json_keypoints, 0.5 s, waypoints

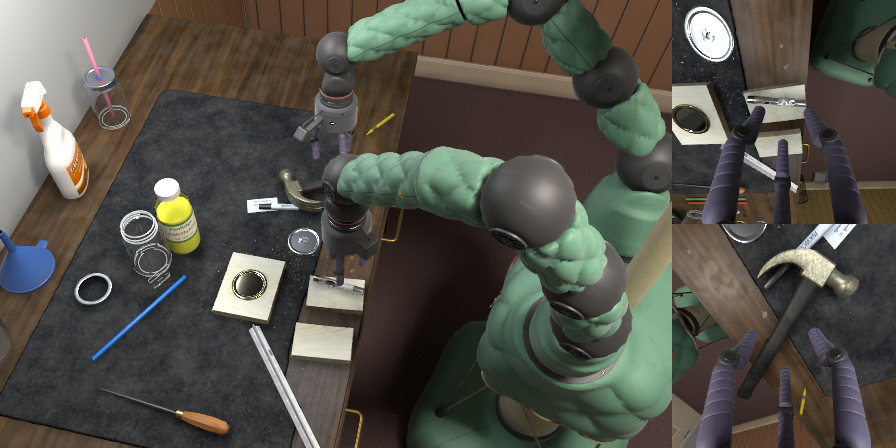R 589 -13 90, -5 12 -99, 94 33 -1, 66. L 439 213 100, 0 0 -100, -73 -69 0, 52. Camera 141 778 1114, 29 -51 -81, -87 -50 0
{"right": {"points": [596.0, -27.9, 208.7, 548.9, -27.5, 90.3, 630.0, 0.7, 89.3]}, "left": {"points": [439.1, 212.8, 219.7, 413.0, 188.1, 99.7, 465.3, 237.7, 99.8]}}

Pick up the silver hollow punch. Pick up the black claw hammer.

{"right": {"points": [596.1, -27.8, 198.3, 549.1, -27.3, 79.8, 630.2, 0.8, 78.9]}, "left": {"points": [439.0, 212.9, 208.9, 413.0, 188.3, 88.8, 465.3, 237.8, 88.9]}}
